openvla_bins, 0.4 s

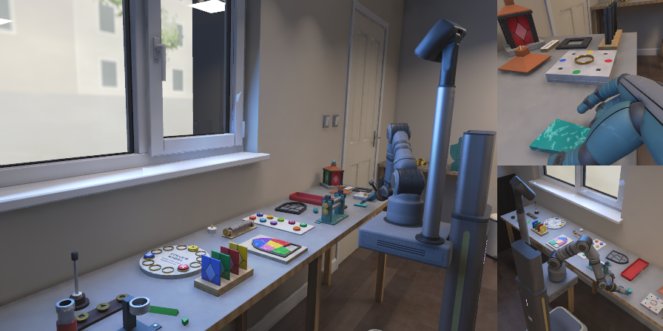R 624 192 1915, -63 51 59, 63 -11 77, 36, tips 13 6 105, 13 73 105, 6 36 62. Base. Camera 524, 2 -99 -16

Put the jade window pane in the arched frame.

122 145 139 126 130 128 98 128 130 128 128 124 128 128 128 128 128 128 128
